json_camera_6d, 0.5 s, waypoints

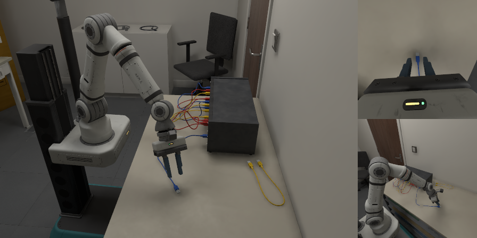R -14 189 1000, 19 98 8, -92 21 -33, 30. Base. Camera 745, -1 -86 -51
{"arm": {"position": [-0.014, 0.189, 1.000], "rotation": [0.336, 0.007, -0.942, -0.922, 0.206, -0.327], "gripper": 0.030}, "base": [0.000, 0.000, 0.000]}

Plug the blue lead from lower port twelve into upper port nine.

{"arm": {"position": [-0.012, 0.240, 1.028], "rotation": [0.322, 0.010, -0.947, -0.929, 0.198, -0.313], "gripper": 0.030}, "base": [0.000, 0.000, 0.000]}
